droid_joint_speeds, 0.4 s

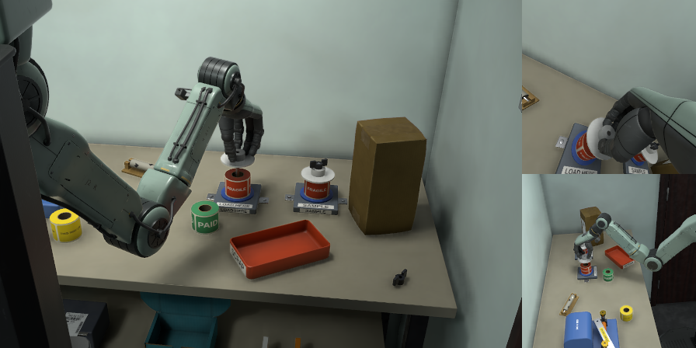R joints 30 30 102 4 -95 -5, 645 -291 1030, 0 0 -100, 92 -39 0, 25, tips 19 33 148, 28 76 150, 5 78 150, -16 71 146. Torso joints 683. Base. Camera -583 -326 1668, 87 -2 -50, -1 -100 1

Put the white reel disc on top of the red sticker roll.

[0.00, -0.03, -0.02, 0.00, 0.05, 0.00, 0.91, 0.000, 0.000, 0.000, 0.000, 0.000, 0.000, 0.000, 0.000, 0.000, 0.000, 0.000, 0.000, 0.000, 0.000, 0.000, 0.000]
